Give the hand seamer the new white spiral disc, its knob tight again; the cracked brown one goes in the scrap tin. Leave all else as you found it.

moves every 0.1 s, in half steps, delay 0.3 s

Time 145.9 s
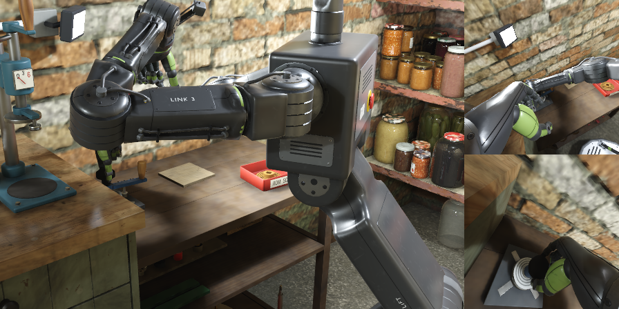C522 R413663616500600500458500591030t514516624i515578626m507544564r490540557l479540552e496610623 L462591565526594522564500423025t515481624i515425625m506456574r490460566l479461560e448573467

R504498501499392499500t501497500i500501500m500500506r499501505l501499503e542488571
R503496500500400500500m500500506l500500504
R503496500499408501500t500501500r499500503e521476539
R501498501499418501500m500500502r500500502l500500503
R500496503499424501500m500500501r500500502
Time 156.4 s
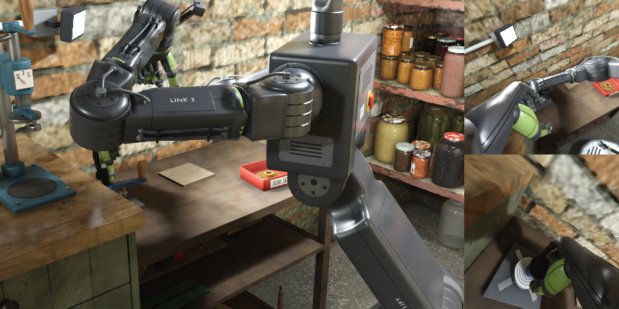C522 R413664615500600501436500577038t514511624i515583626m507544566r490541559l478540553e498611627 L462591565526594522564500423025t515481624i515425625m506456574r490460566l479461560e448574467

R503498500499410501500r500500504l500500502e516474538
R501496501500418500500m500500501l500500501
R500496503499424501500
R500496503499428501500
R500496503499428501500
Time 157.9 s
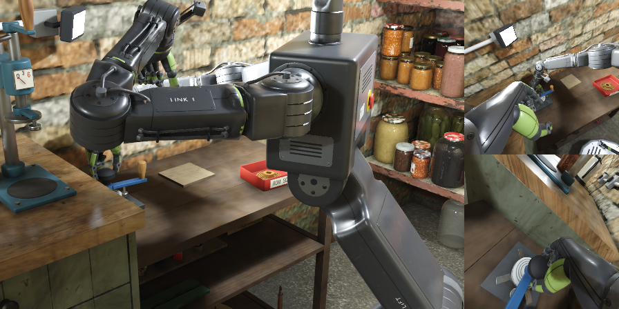C522 R413664616501600500426501432031t515515625i515578626m507544574r490540566l479539559e502605638 L462591566526594522564500423025t515481624i515425625m506456574r490460566l479461560e448573467

R503496497500578500500m500500497r500500497e515554481
R503496497500586500500t503520496m500500497l500500498e504552467
R503496500500594500500m500500497r500500497l500500498
R503496500500598500500t503519497i502479496m500500497
R501496499501574501500t501509499i501490499m500500499r500500499
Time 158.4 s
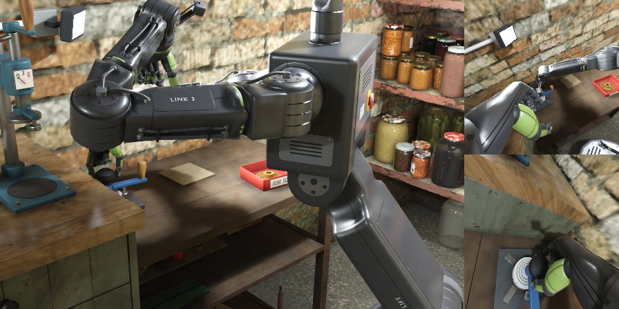C522 R413664616500600500400500496029t514517624i515577625m507544569r490540561l479540555e510612644 L462591566526594522564500423025t515481624i515425625m506456574r490460566l479461560e448573467

R501496499503534500500t499500500i500501500m500500502r500500502l500500501
R503496500501484499500t499498500i500503500r500500502
R503498500499436499500t500496500i500504500
R504498501500412500500t500495500i500504500m500500502r500500502l500500502
R504498501500410500500t501496500m500500504r500500503
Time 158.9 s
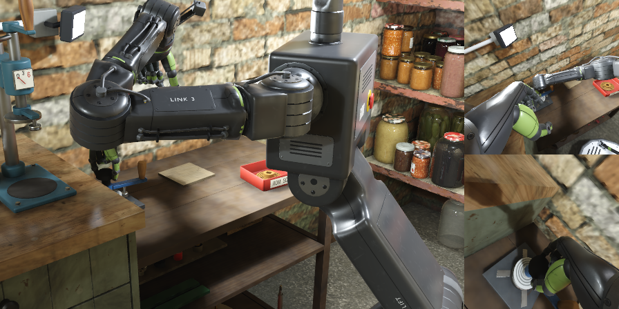C522 R413664616500600500414500550031t514515624i515579626m507544567r490540560l479540554e506617634 L462591565526594522564500423025t515481624i515425625m506456574r490460566l479461560e448573467

R503498503500414500500t501498500i500501500m500500505r500501503e501470525
R501496501499418501500r500500503l500500502
R501496501499422501500
R501498499500426500500m500500501r500500502l500500502
R501498501500428500500
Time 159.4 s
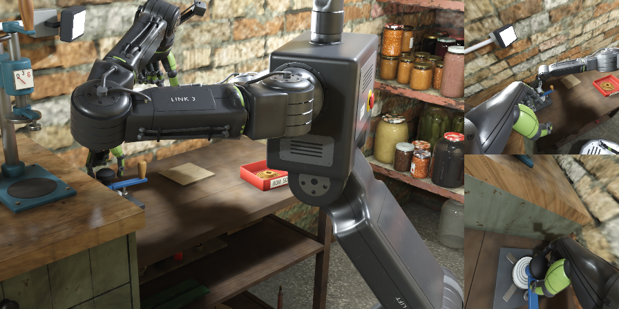C522 R413664616501600501403501476038t514511624i515583626m507543572r490540563l478540556e510613643 L462591566526594522564500423025t515481624i515425625m506456574r490460566l479461560e448574467

R501498499500430500500l501499502
R501496499500454500500
hold
hold
hold
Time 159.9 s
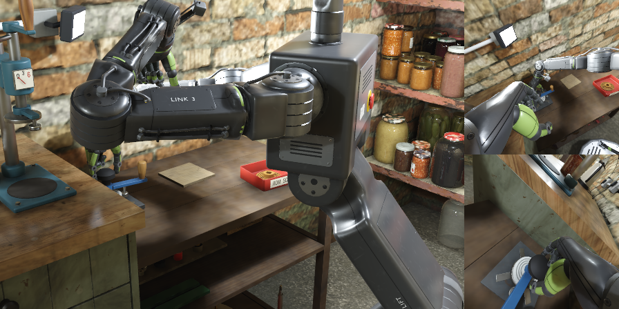C522 R413664616500600500438500421038t515510624i515583626m507544574r490540566l479539559e501608635 L462591566526594522564500423025t515481624i515425625m506456574r490460566l479461560e448574467

hold
hold
Rt500510500i500490500
R504498499500498500500t500512500i500488500
Rt500511500i500488500
Rt501506499i501491499
